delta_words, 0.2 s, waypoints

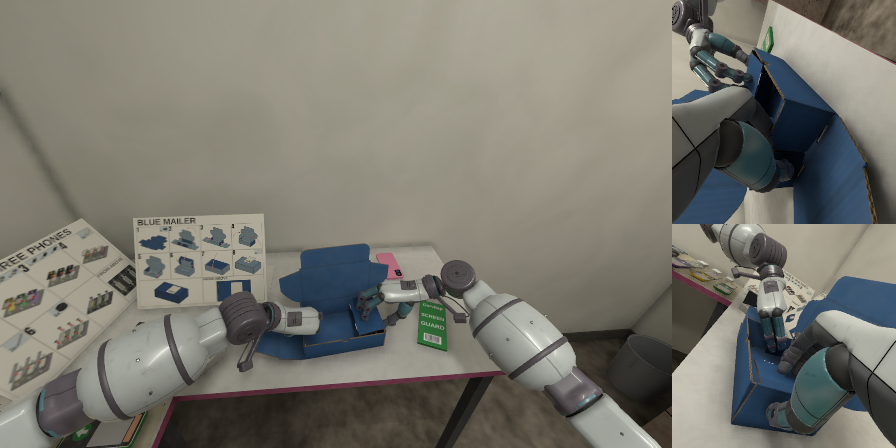R 112 607 486, -46 89 2, -88 -46 11, 47, tips 22 24 153, 30 86 154, 6 96 154. L -93 639 492, -4 79 61, -100 1 -8, 0, tips 20 -49 152, 28 -68 154, 6 -64 153. Base. Head -1 31. Camera 675, 0 52 86, 100 0 0

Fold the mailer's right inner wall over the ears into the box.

R left 5 down 5 away 7 tipaway 1 ccw 3 tipright 1 close 15t499505499i500501500m500500500 L down 12 near 1 tipnear 1 open 1t504477491i501517493m500506497 B500500500
